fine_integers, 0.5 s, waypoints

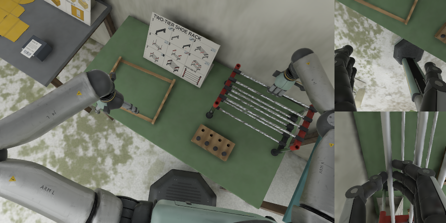R 687 -333 254, -2 0 -100, -92 38 2, 6, tips 0 -13 144, 23 11 146, 0 11 146, -23 10 146. L 430 362 443, -1 0 -100, 0 -100 0, 126, tips 0 76 145, 23 -74 147, 0 -74 147, -23 -74 147. Base. Camera 203 122 1260, 28 5 -96, 14 -99 -1
68698,-33322,25438,17402,-25968,-123,618,0,-1305,14427,2303,1125,14602,0,1083,14619,-2303,1025,14587,42958,36213,44343,-31375,-3,90,12610,0,7574,14486,2303,-7408,14653,0,-7408,14653,-2303,-7408,14653,0,0,0

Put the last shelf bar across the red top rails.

68718,-33321,24359,17416,-25985,-121,0,0,200,13727,2303,224,14205,0,80,14216,-2303,175,14214,42934,36221,44348,-31371,-4,84,12610,0,7575,14486,2303,-7410,14652,0,-7410,14652,-2303,-7410,14652,4,1,0
